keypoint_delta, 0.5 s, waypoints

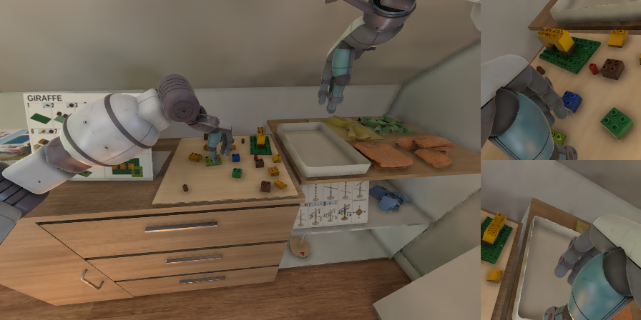R 230 123 423, 0 100 0, 21 0 98, 44, tips 21 26 154, 30 90 155, 5 90 154. L -70 331 480, 0 100 -1, -49 -1 -87, 40, tips 21 -28 153, 30 -88 154, 6 -88 154. Base. Camera 1254, 0 59 80, 100 0 0

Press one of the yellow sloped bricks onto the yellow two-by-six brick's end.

R500500500499500495501500504i500500500m500500500 L530499528521501498476501504t500500500i500499500m500500500 B500500500
